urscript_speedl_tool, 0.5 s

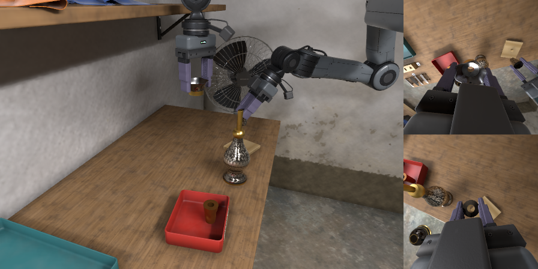R 141 323 803, -58 81 -13, -22 -1 98, 35. L -12 193 671, 0 100 0, 72 0 69, 63. Base. Camera 488, 1 45 89, 100 -1 0

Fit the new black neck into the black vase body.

speedl(in_tool([0.148, -0.130, -0.089, 0.16, 0.00, -0.20]), a=5) # right
rq_move(255) # right
speedl(in_tool([0.000, 0.000, 0.000, 0.00, 0.00, 0.00]), a=5) # left
rq_move(110) # left
set_base([0.000, 0.000, 0.000])
